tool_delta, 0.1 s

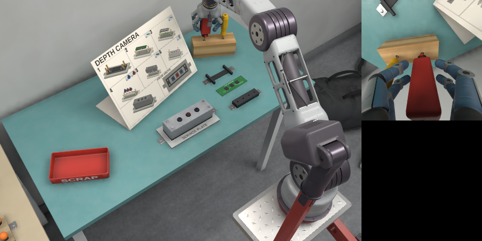R 110 993 1292, -2 95 33, -100 -1 -3, 53, tips 18 -34 146, 18 35 146, -18 40 146, -18 -33 147. Camera 1150, 0 79 62, 100 0 0

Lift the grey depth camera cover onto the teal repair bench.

R500500500500500500509t500496500i500504500m500503500r500494500
